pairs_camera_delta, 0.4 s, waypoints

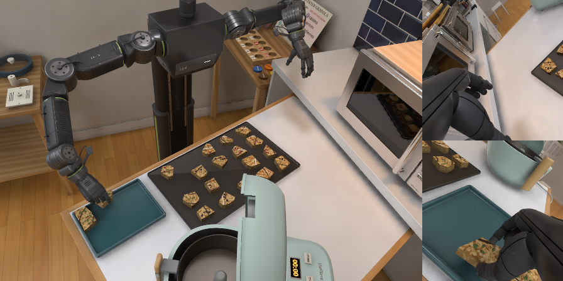R -363 193 1099, 10 58 81, 73 50 -46, 19, tips 13 18 105, 13 61 105, 5 38 54, -8 35 48, -18 34 44. L 339 -284 1287, -5 71 70, -53 -62 58, 81, tips 13 10 103, 18 -89 104, 3 -90 105, -11 -90 102, -24 -88 86. Base. Camera 991, 5 -70 -71

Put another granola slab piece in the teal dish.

R: position x=-32 y=+10 z=-6 rotation rx=-0.6 ry=+3.6 rz=+4.0 grip=-15 thumb thumb_x=+1 thumb_y=+7 thumb_z=-1 index index_x=+1 index_y=-7 index_z=-1 middle middle_x=+0 middle_y=+0 middle_z=+0 ring ring_x=+0 ring_y=-1 ring_z=+1 little little_x=+0 little_y=+0 little_z=+0 | L: position x=+0 y=+0 z=+0 | base forward=+0 left=+0 turn_left=+0.0
